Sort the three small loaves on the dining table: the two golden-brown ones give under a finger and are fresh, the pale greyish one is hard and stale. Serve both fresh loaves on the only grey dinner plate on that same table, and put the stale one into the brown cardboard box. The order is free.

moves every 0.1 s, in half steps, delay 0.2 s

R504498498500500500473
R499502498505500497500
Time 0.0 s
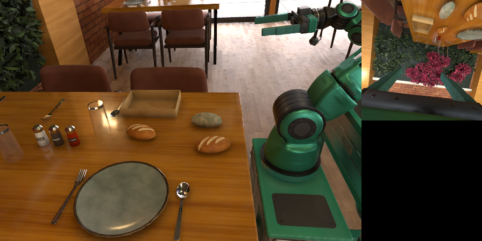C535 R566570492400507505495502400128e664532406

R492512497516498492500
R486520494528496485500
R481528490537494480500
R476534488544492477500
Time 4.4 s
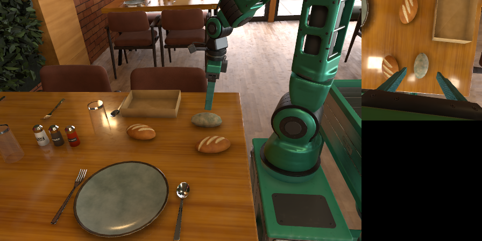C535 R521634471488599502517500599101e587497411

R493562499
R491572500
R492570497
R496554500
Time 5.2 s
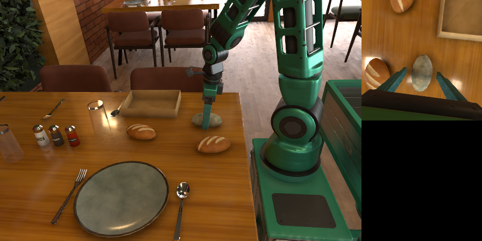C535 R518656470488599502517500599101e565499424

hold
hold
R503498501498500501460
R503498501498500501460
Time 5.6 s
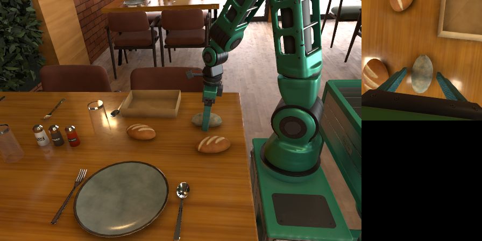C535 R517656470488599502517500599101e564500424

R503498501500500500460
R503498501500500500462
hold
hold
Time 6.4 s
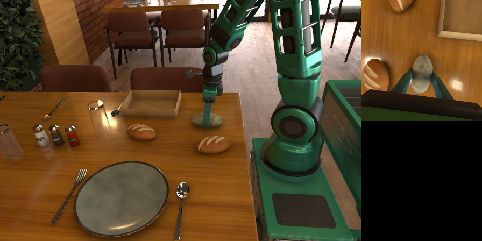C535 R517656471488599501517501599059e564500424

hold
hold
R500480500503500501500
R496460502
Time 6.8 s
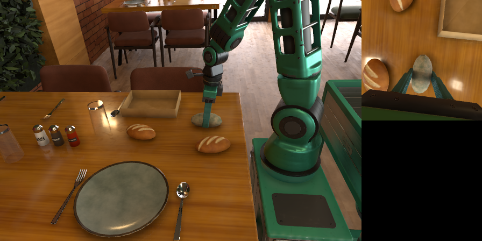C535 R517656471488599501517501599058e564500424

R492442506
R481434515500502500500
R460434528501504502500
R438444542502506504500
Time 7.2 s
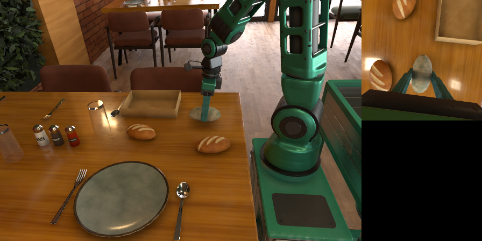C535 R515645472488599503517499598058e573498419

R423466552500506504500
R416484556501506506500
R414496559501508506500
R414498559501508506500
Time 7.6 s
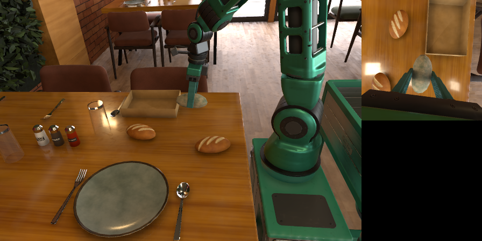C535 R499638482485599504522499598058e566499422

R415498558502506508500
R415498558504506507500
R414500556504506507500
R416502556502508508500
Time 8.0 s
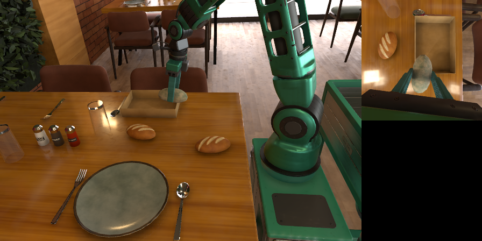C535 R480637495481598506527499596058e551504431

R429502549501506506500
R438506542503504505500
R452506532502504504500
R464504526
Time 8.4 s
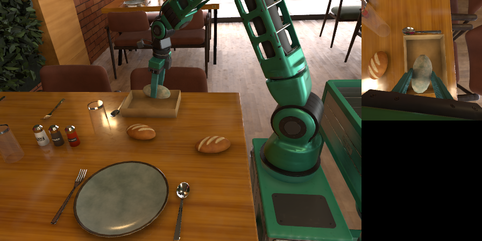C535 R463639506478597508531499595058e539510439

R483500516
R496498505502500504500
hold
hold
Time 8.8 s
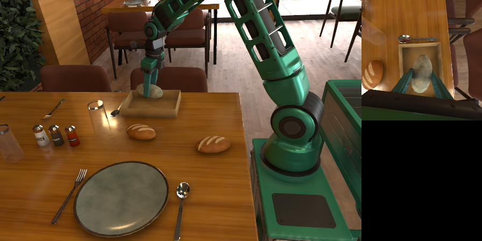C535 R458640509477597508532499595058e535512442

R503512501
R504530503
R502548504
R502554504497500499500
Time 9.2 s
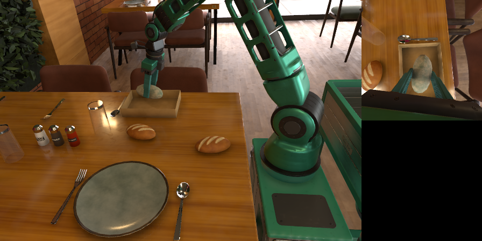C535 R458643509477597509532499595058e534513442

R501548502
R503532501
R502520499
R504514498
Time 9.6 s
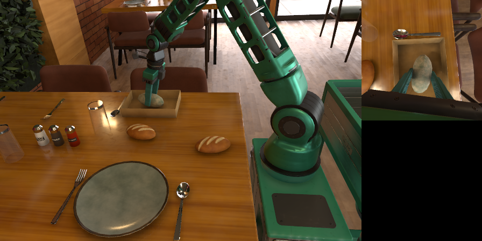C535 R458654510477597507532500595058e529517446

hold
hold
hold
R501498502500500500531
hold
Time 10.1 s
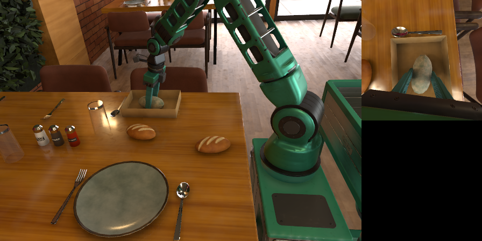C535 R458655510477597507532500595058e529518447

hold
hold
hold
hold
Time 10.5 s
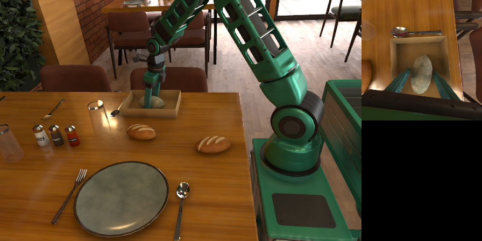C535 R458655510478597507532500595089e528518447

R504490498
R505474497
R508454498
R508436498
R508422489502500504500
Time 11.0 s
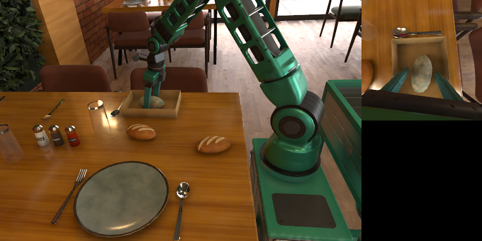C535 R458652510477597507532500595089e531516445

R509416475503502505500
R511430451504504507500
R507456428503504510500
R504480410504504512500
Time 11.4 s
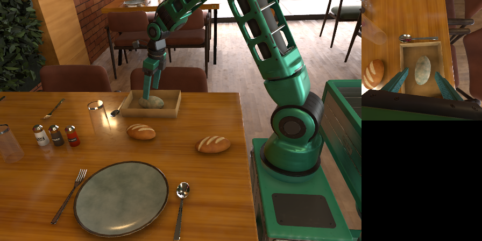C535 R460635506475596509533500594089e542508436

R502496406506506511500
R501504404506506511500
R503504403503504510500
R503504403503504510500
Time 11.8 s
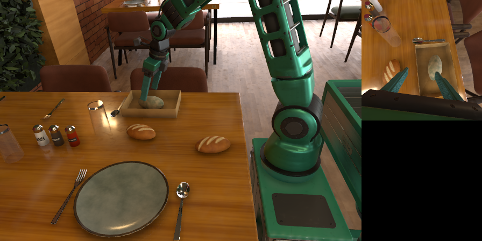C535 R460632487467593514537499593089e552502425

R502504406506506511500
R502506410506504511500
R504504421502502508500
R501502438501504506500
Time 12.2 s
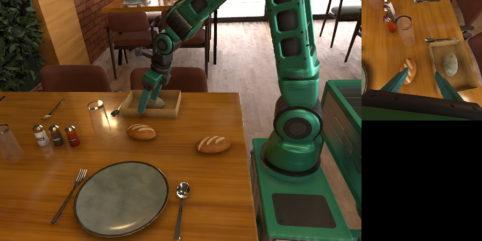C535 R460634466460590519541499591089e561499417

R502500452503502505500
R501500468502500504500
hold
R503498496
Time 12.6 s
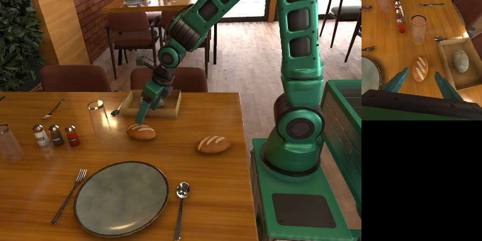C535 R461635453456588521542499591089e564499414

hold
hold
R494518506500502500516
R484540513
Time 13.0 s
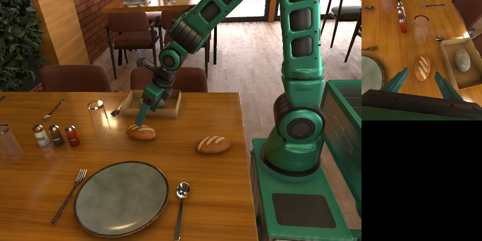C535 R461635452456588521542499591089e564499414

R475558518498502501500
R472564519498502501500
R473560514
R477550512
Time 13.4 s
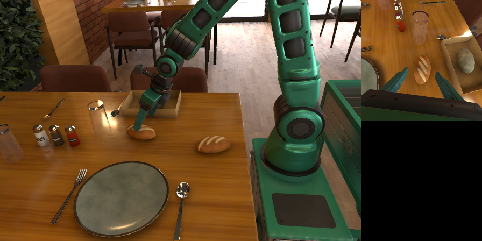C535 R456645455457588521544500590105e549502418

R483534511
R490524507
R496510502
hold
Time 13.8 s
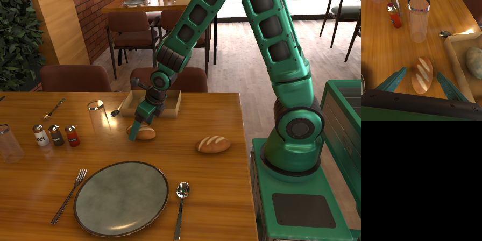C535 R451655458457588521544500590105e538507421

hold
hold
R503498501500500500460
R503498501500500500460
R503498501500500500460
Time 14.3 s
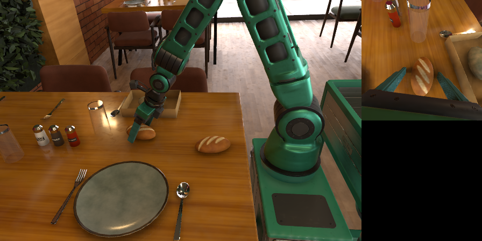C535 R451656458457588521544500590105e538507421

hold
hold
R502498499500500500476
hold
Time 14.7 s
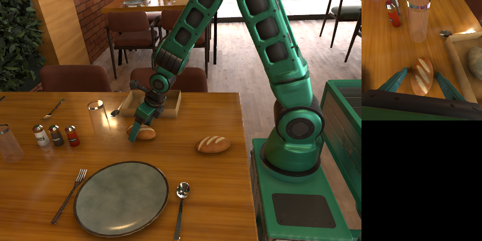C535 R451656458457588521544500590068e538507421

hold
hold
hold
hold
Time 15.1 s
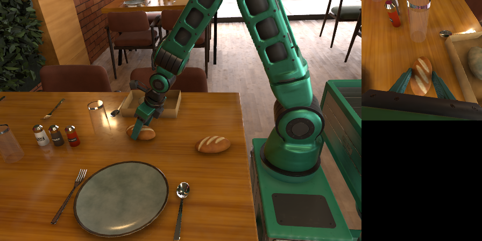C535 R451656458457588521544500590059e538507421

hold
hold
hold
R502480499
R502460495
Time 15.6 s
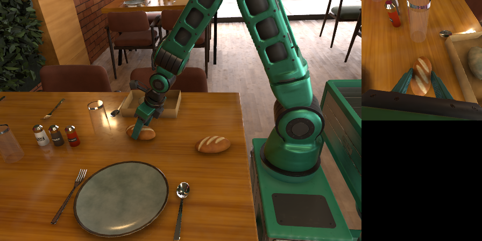C535 R451656458457588521544500590058e538507421

R501440486
R499432476500498500500
R497430452500494500500
R496442428500492500500
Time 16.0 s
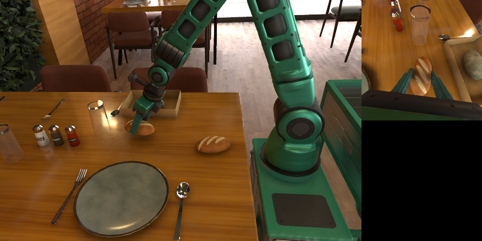C535 R451645455457588521543500590058e547503418

R495464410500492500500
R496486403500490500500
R495496396500490500500
R494496395498490501500
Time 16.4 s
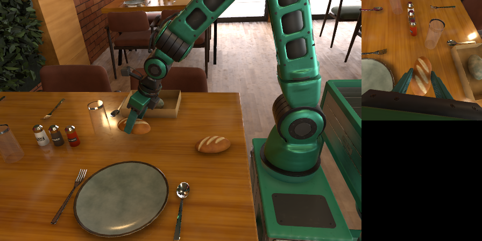C535 R449637437456588518537500593058e555500412

R495498396498490501500
R497498400501490502500
R494498395500490500500
R495498396500490500500
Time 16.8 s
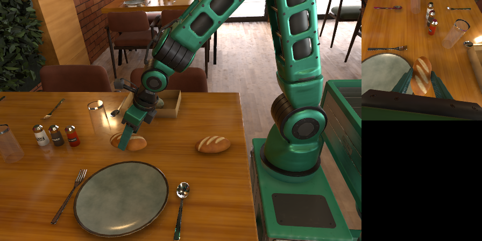C535 R448637414454588514530500595058e556500407

R495498396500490500500
R496498398500490500500
R495502401500490500500
R493506397498490501500
